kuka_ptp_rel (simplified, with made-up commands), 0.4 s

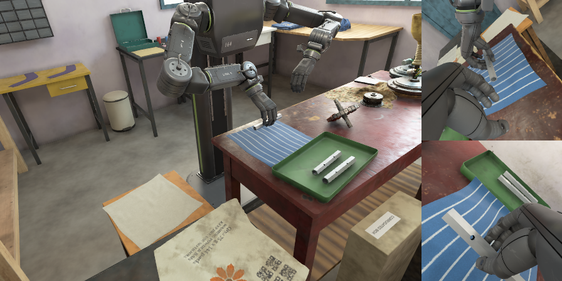R joints 59 45 -100 133 13 -81 95, 378 -87 820, 1 6 -100, 100 8 1, 15, tips 13 25 105, 18 52 105, 3 52 105, -11 50 102, -23 48 92. L joints 57 59 -75 129 81 -55 -20, 360 99 896, 0 0 -100, -9 100 0, 26, tips 12 -20 105, 18 -58 105, 3 -59 105, -10 -59 102, -23 -61 92. Torso joints 716. Base. Camera 1007 -778 1305, -71 48 -52, 59 80 -7

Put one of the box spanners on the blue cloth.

R: PTP_REL {A1 3.57, A2 -2.90, A3 -10.22, A4 -4.29, A5 -3.93, A6 3.40, A7 8.12}
R: GRIP(0.4)
R: SET_thumb({thumb_x -0.8, thumb_y -1.6, thumb_z 0.2})
L: PTP_REL {A1 -0.10, A2 0.01, A3 -0.06, A4 0.01, A5 -0.15, A6 0.09, A7 0.01}
L: GRIP(25.8)
SET_torso({t1 0.9})
